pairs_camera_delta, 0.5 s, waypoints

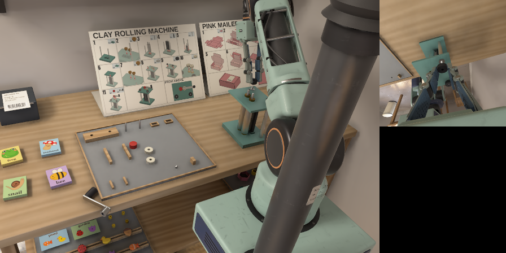R 219 -172 1150, 7 96 26, 90 -18 40, 25. Base. Camera 698, 9 -82 -57

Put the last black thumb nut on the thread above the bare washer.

position x=+0 y=+7 z=+4 rotation rx=-0.1 ry=+0.0 rz=-0.1 grip=-25 | base forward=+0 left=+0 turn_left=+0.0
